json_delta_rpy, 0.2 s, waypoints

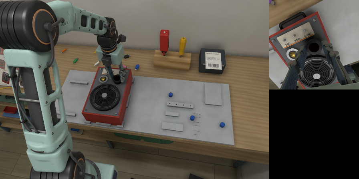R 498 -17 142, 1 0 -100, -19 -98 0, 45. Base. Camera -47 -259 862, 55 17 -82, 17 -98 -9

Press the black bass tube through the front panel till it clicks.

{"arm": {"position": {"x": 0.0, "y": 0.1, "z": -3.8}, "grip": 0.26}, "base": {"forward": 0.1, "left": 0.1, "turn_left": 0.0}}
